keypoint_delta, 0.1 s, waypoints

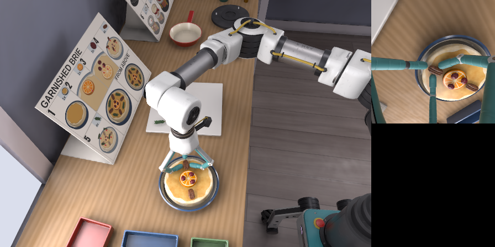R -36 818 418, 0 100 0, 12 0 -99, 25, tips 0 -19 166, 16 9 167, -16 9 167. Camera 841, -4 81 58, 100 5 0

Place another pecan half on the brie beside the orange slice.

R500496500500500503501500495t500500500i500500500m500500500
